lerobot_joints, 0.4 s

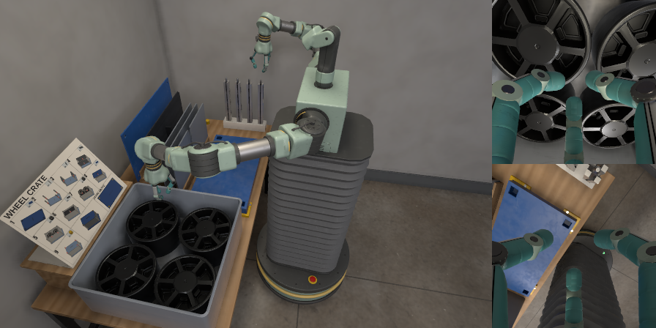R joints 131 83 -110 113 -130 130 -22, 370 -478 1119, 10 -5 -99, -99 -9 -10, 47, tips 0 -32 147, 27 16 146, -27 16 146. L joints 98 43 -115 72 -103 87 -139, 585 356 947, 0 0 -100, -76 -65 0, 24, tips 0 22 146, 16 -10 145, -16 -10 145. Torso joints 404. Base. Camera 8 1088 1892, 21 -70 -68, -96 -26 -3
{"right_j1.pos": 130.8, "right_j2.pos": 83.3, "right_j3.pos": -109.8, "right_j4.pos": 113.5, "right_j5.pos": -130.2, "right_j6.pos": 129.9, "right_j7.pos": -22.2, "right_grip.pos": 33, "right_thumb_x.pos": 0.0, "right_thumb_y.pos": -32.0, "right_thumb_z.pos": 146.7, "right_index_x.pos": 27.2, "right_index_y.pos": 15.5, "right_index_z.pos": 146.4, "right_middle_x.pos": -27.2, "right_middle_y.pos": 15.7, "right_middle_z.pos": 146.4, "left_j1.pos": 98.5, "left_j2.pos": 42.8, "left_j3.pos": -115.5, "left_j4.pos": 71.5, "left_j5.pos": -103.1, "left_j6.pos": 87.0, "left_j7.pos": -138.9, "left_grip.pos": 17, "left_thumb_x.pos": 0.0, "left_thumb_y.pos": 21.8, "left_thumb_z.pos": 145.7, "left_index_x.pos": 16.5, "left_index_y.pos": -9.5, "left_index_z.pos": 145.1, "left_middle_x.pos": -16.5, "left_middle_y.pos": -9.5, "left_middle_z.pos": 145.1, "t1.pos": 403.9, "forward.pos": 0.0, "left.pos": 0.0, "turn_left.pos": 0.0}

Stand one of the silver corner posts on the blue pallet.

{"right_j1.pos": 129.0, "right_j2.pos": 87.3, "right_j3.pos": -111.2, "right_j4.pos": 110.5, "right_j5.pos": -130.7, "right_j6.pos": 124.3, "right_j7.pos": -46.1, "right_grip.pos": 34, "right_thumb_x.pos": 0.0, "right_thumb_y.pos": -32.3, "right_thumb_z.pos": 146.8, "right_index_x.pos": 27.6, "right_index_y.pos": 15.8, "right_index_z.pos": 146.8, "right_middle_x.pos": -27.7, "right_middle_y.pos": 15.9, "right_middle_z.pos": 146.8, "left_j1.pos": 98.5, "left_j2.pos": 42.7, "left_j3.pos": -115.5, "left_j4.pos": 71.3, "left_j5.pos": -102.9, "left_j6.pos": 87.2, "left_j7.pos": -139.1, "left_grip.pos": 21, "left_thumb_x.pos": 0.0, "left_thumb_y.pos": 23.2, "left_thumb_z.pos": 146.5, "left_index_x.pos": 20.0, "left_index_y.pos": -11.6, "left_index_z.pos": 146.5, "left_middle_x.pos": -20.0, "left_middle_y.pos": -11.6, "left_middle_z.pos": 146.5, "t1.pos": 403.9, "forward.pos": -0.1, "left.pos": -0.1, "turn_left.pos": 0.0}
